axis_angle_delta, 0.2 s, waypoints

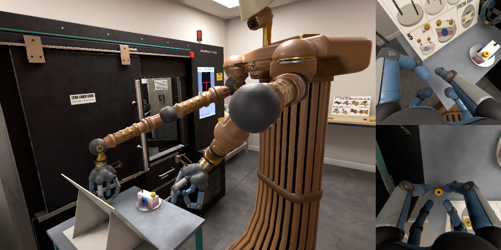R 892 -125 903, 0 0 -100, 14 99 0, 46, tips 0 -33 179, 33 0 179, 0 33 179, -33 0 179. L 567 183 1009, 71 -1 -71, 48 -72 50, 14, tips 0 0 178, 34 0 132, 0 -34 132, -34 0 132. Base. Camera 665 937 1492, -22 -95 -22, -97 23 -5

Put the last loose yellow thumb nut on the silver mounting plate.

right position: 0.3 0.1 -2.5; rotation: -0.34 -0.74 -0.57 0.5; gripper: 4.7; thumb: 0.0 0.1 0.0; index: 0.0 0.0 0.0; middle: 0.0 0.0 0.0; ring: 0.1 0.0 0.0
left position: -0.1 -0.1 0.0; gripper: 1.4; thumb: 0.0 0.2 0.1; index: 0.0 0.0 0.0; middle: 0.0 0.0 0.0; ring: 0.0 0.0 0.0
base: 0.0 0.0 0.0
